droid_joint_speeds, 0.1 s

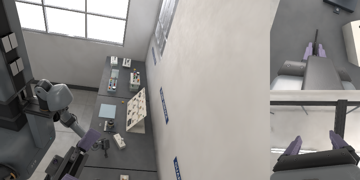R joints 63 0 1 126 -1 -32 -1, 411 -249 1069, 38 0 92, 3 100 -2, 94. L joints -9 26 -22 87 47 -88 85, 300 438 22, -15 47 -87, 95 31 0, 20. Torso joints 619. Base. Camera 487 -424 1398, -2 79 -62, 97 16 17

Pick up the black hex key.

[0.00, 0.01, 0.00, 0.00, -0.01, -0.01, 0.01, 0.00, 0.00, -0.03, -0.01, -0.04, 0.00, 0.03, 0.01, 0.78, 0.000, 0.000, 0.000, 0.00]
